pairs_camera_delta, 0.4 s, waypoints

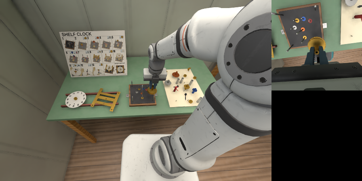R 97 -23 621, 2 60 80, 100 -1 -2, 12. Camera 625, 0 -60 -80

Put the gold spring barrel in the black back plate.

position x=-51 y=+0 z=+10 rotation rx=-0.2 ry=-1.0 rz=+0.8 grip=-12
